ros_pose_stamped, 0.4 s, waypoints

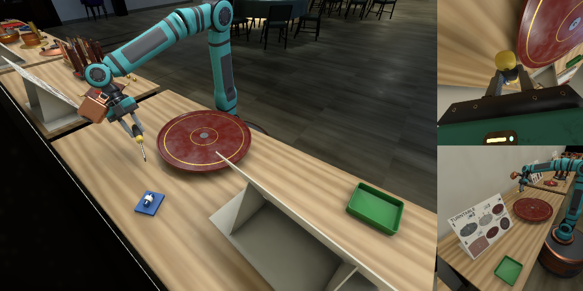R 629 134 126, -13 56 -82, -91 25 32, 31. Base. Camera 775 813 603, -46 -58 -67, -77 64 -2
pose: {position: {x: 0.6292, y: 0.1337, z: 0.1261}, orientation: {x: -0.544, y: 0.784, z: 0.278, w: 0.109}}
gripper: {position: 0.0313}
base: {forward: 0.0000, left: 0.0000, turn_left: 0.000}

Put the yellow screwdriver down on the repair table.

pose: {position: {x: 0.7256, y: 0.1151, z: 0.0488}, orientation: {x: -0.715, y: 0.646, z: 0.199, w: 0.177}}
gripper: {position: 0.0236}
base: {forward: -0.0002, left: -0.0001, turn_left: 0.000}
